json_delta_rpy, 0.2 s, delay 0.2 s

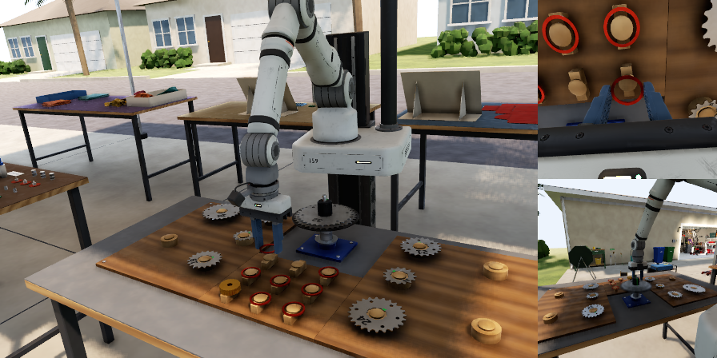R 623 -9 51, 1 0 -100, -20 -98 0, 42. Base. Camera 1446 383 514, -86 -40 -32, -39 92 -9

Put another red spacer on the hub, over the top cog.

{"arm": {"position": {"x": -24.3, "y": 20.3, "z": 33.8}, "grip": 0.29}}
